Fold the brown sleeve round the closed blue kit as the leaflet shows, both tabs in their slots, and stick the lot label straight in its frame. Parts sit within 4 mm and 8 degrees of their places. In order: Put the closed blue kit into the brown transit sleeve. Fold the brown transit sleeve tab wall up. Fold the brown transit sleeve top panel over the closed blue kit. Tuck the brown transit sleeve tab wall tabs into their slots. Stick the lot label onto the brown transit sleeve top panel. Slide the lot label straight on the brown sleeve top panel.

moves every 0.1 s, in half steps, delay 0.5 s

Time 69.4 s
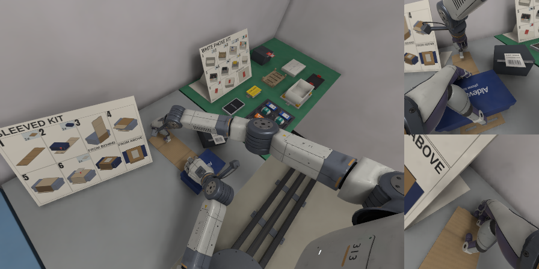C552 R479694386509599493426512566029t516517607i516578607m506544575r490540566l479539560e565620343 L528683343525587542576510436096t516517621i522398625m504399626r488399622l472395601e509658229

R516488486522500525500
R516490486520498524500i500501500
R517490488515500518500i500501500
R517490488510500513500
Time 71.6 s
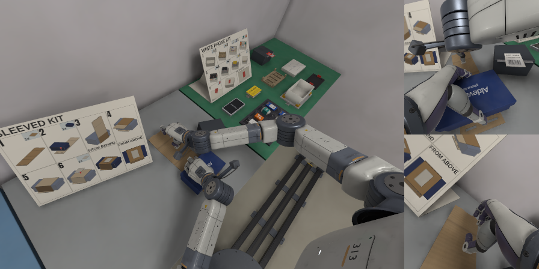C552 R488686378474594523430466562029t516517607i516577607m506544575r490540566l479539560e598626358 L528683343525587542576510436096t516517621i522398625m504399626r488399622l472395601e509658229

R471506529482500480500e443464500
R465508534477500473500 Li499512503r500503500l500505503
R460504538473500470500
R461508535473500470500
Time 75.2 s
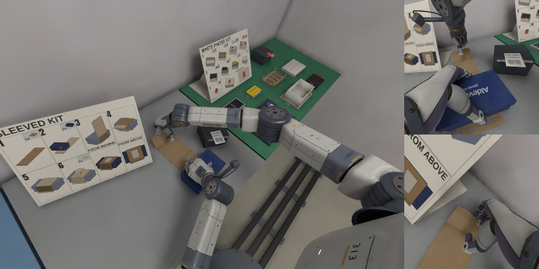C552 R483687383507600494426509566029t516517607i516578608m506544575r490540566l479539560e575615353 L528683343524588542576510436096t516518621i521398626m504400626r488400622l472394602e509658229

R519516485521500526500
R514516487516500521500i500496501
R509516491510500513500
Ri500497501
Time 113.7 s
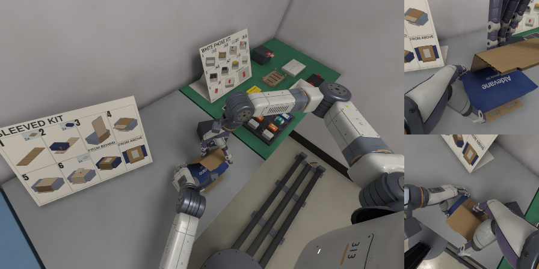C552 R535652339528583452429552549096t516488623i521605624m504606625r488607622l471604602e621597369 L518684332541585532563499422096t515514622i521386619m504392624r487393621l472395602e495654216

Lt500495501i500499499
Lm500502500
Ri500504499 Lt500495501r500501500
Lt499495501
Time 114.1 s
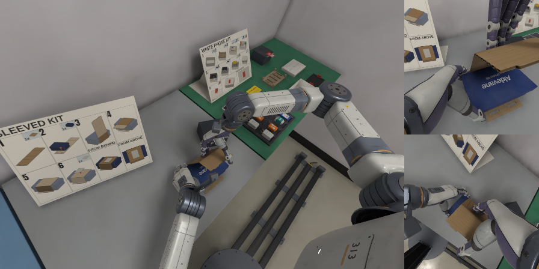C552 R535651339528583452429551549096t516488623i521605624m504606625r488607622l471604602e621597369 L518684331541585532562499422096t515512623i521389620m504391624r487393621l472395602e495654216

Lt499494502i500500501
Ri500503499 Lt499497501i500499500r501500500
Ri500501500 Lt499498501i500499500m499501501
Lt499495501m499502501
Ri500499500 Li500501500
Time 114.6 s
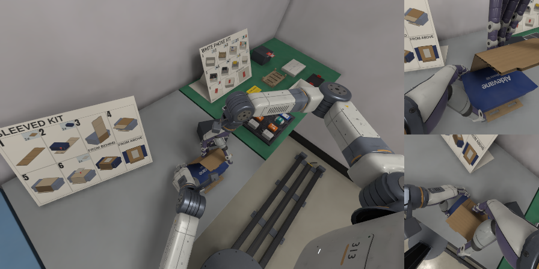C552 R535651339528583452429551549096t516488623i521605625m504606625r488607622l471604602e621597369 L518684331541585532563499422096t515512623i521389620m504392624r487394622l472395602e495654216

Lm500503500r500501500
Lr500502501
Lt499494502i500501501m500503501
Lt499491503i500502501m500504501r500502501
hold
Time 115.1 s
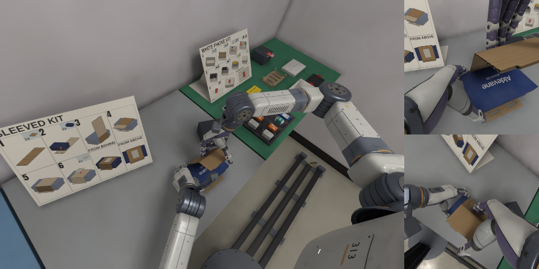C552 R535651339528583452429551549096t516488623i521607624m504606625r488607622l471604602e621597369 L518684331541585532563499422096t515513622i521387620m504391624r488393621l472395602e495654216

Lt500492502i500501500m500503500r501501500
Lt499494501i500499499m500502500
Lt499496501i500498500
Li500499500m500503501
Lt499494502i500501501
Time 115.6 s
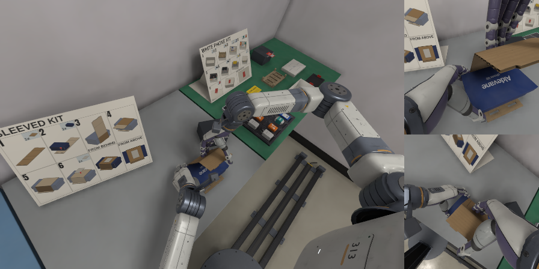C552 R535651339528583452429551549096t516488623i521606624m504606625r488607622l471604602e621597369 L518684331541585532563499422096t515512623i521389621m504392624r487394622l472395602e495654216

Li500501500r500501500
Lt500495501m500502500
Lt500497501i500498499
Lm500502500
Lt499496501i500499500
hold
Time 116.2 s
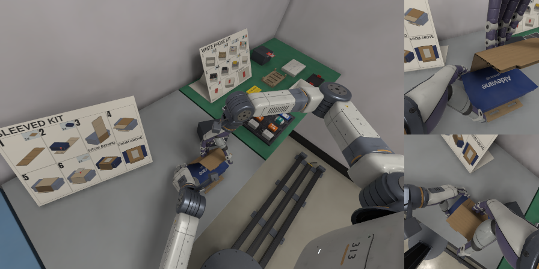C552 R535651339528583452429551549096t516488623i521606624m504606625r488607622l471604602e621597369 L518684331541585532563499422096t515513623i521388620m504391624r488393621l472395602e495654216

Lt499496501
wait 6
Lt499498501m500501500
Lt500499500m500501500r500501500
Lt500501499i500498499m500498499r500498499l500498499
Lt500503498i500496497m500496498r500496498l500496497
Lt500507496i500492494m500491494r500489494l500493495
Lt499510494i500495496m500491494r500491495l501493495
Rm500500499 Li500498499r500492495
Lt497504497l500495496
Lt500501499l499496496
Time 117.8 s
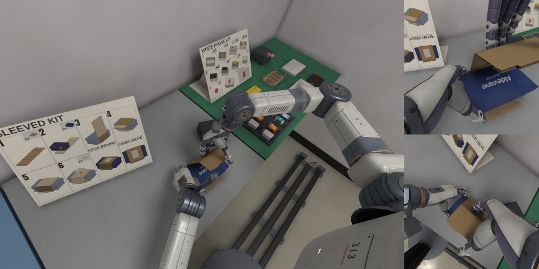C552 R535651339528583452429551549096t516488623i521606624m504606625r488607622l471604602e621597369 L518684331541585532563499422096t515514622i521387620m504391624r487393621l472395602e495654216

Ri500499501m500500501 Lt501501500
hold
Ll499498498
L500500500500502500500
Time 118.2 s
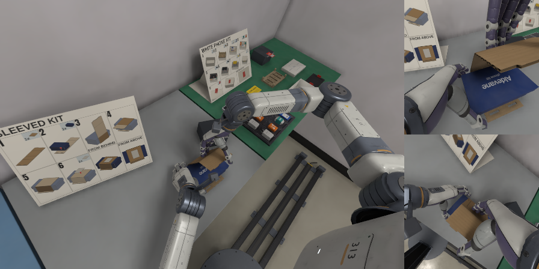C552 R535651339528583452429551549096t516488623i521606624m504606625r488607622l471604602e621597369 L518684332541585532563499422096t515524616i521381615m504381618r487382615l473388596e495654216

L501500502500506500500
Rm500499500 L500500504500508500500
L501500506500512500500
L503500507500514500500
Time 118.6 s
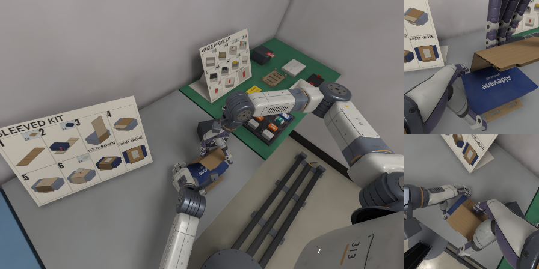C552 R535651339528583452429551549096t516488623i521606624m504607625r488607622l471604602e621597369 L518684332541585532563499422096t515525616i521381616m504380617r487380614l473386595e495654216

L503500507500512500500e485484507
Ri501500500 L502500504500508500500
hold
L500500500
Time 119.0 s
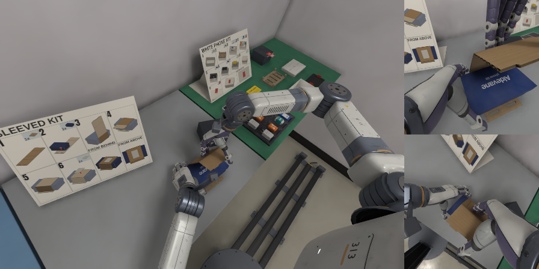C552 R535651339528583452429551549096t516488623i521606624m504607625r488607622l471604602e621597369 L518684332542585531560499420096t515525616i521381616m504380617r487380614l473387595e494653216

hold
Lt500496502i500509506m500509506r500505503l499506505
Lt500495503i500510507m500510507
Li500506503m500505503r500505503
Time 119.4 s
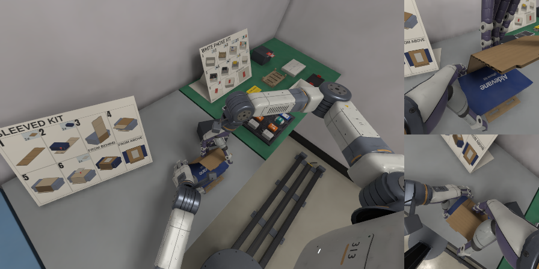C552 R535651339528583452429551549096t516488623i521606624m504606625r488607622l471604602e621597369 L519684333544585527553499415096t515525616i521381616m504380617r487380614l473387595e492650218

Ri499500500 Lt500497502i500502501m500503502r500504503
Lt500497501r500504503
Lt500497501m500502501r500504502
Lt500497501i500503501r500507503l500504503
Lt500494502i500506502m500502500r500506502
